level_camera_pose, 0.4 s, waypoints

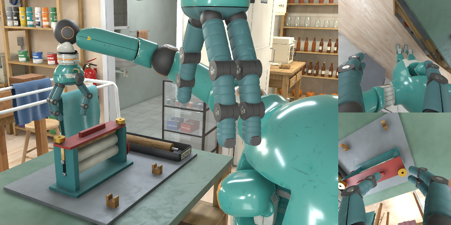R -286 289 1011, -1 100 0, -76 -1 -65, 60, tips 0 -39 145, 12 38 147, -12 37 147. L 40 91 349, 0 100 0, -27 0 96, 126, tips 0 75 145, 12 -74 147, -12 -74 147. Base. Camera 1416, 0 27 96, 100 -1 0
R428572503499600500424499435060t500500500i500500500m500500500 L510523337500600500473500596126t500500500i500500500m500500500 B500500500

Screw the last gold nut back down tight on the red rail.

R445566500500600500438499422060
